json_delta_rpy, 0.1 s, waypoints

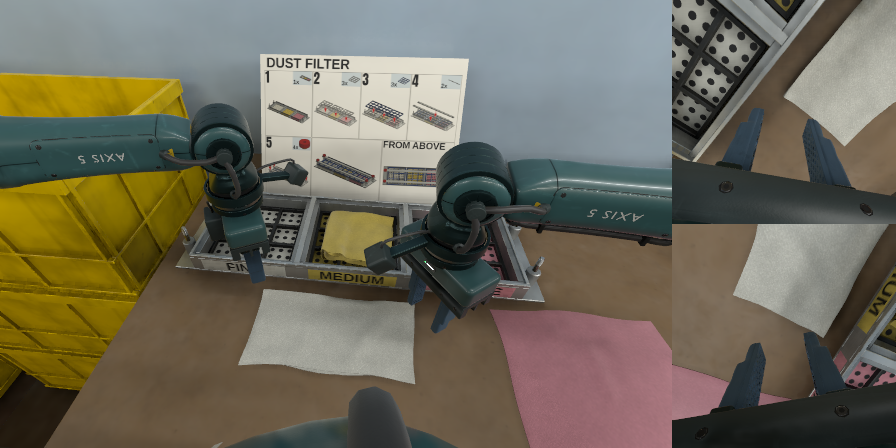R 368 -91 81, 0 0 -100, 82 57 0, 38. L 423 164 83, 0 0 -100, -90 -44 0, 39. Base. Head 6 43. Camera 112 8 468, 73 7 -68, 10 -100 0

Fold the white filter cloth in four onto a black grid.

{"right": {"position": {"x": -3.1, "y": 0.1, "z": 0.0}, "rotation": {"roll": 0.0, "pitch": 0.0, "yaw": 1.5}}, "left": {"position": {"x": -0.4, "y": -1.9, "z": 0.0}, "rotation": {"roll": 0.0, "pitch": 0.0, "yaw": 1.8}}, "base": {"forward": 0.0, "left": -0.2, "turn_left": 0.0}}
